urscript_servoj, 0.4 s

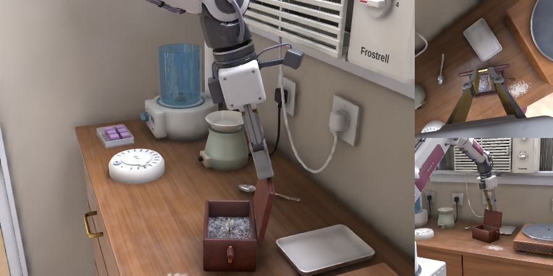R joints 4 43 70 -6 52 20, 708 -74 175, 25 -10 -96, -37 -93 0, 24. Camera 374 -711 527, 32 86 -40, 94 -35 0
servoj([0.0746, 0.7505, 1.2210, -0.1024, 0.9163, 0.3567])
rq_move(213)

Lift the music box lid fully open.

servoj([0.0745, 0.7479, 1.2302, -0.1067, 0.9038, 0.3602])
rq_move(191)
